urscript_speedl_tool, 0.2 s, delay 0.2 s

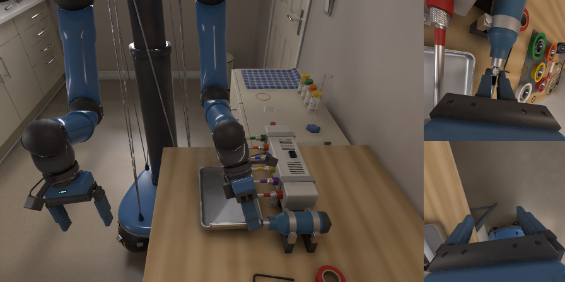R -285 564 401, 18 97 -18, -98 18 -2, 94. L 107 585 416, 28 82 -51, 3 -54 -84, 17. Camera 1520, 1 62 78, 100 -1 0

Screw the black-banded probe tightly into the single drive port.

speedl(in_tool([0.000, 0.000, 0.000, 0.00, 0.00, 0.00]), a=5) # right
rq_move(0) # right
speedl(in_tool([0.000, 0.001, 0.002, 0.82, -0.01, 0.22]), a=5) # left
rq_move(255) # left
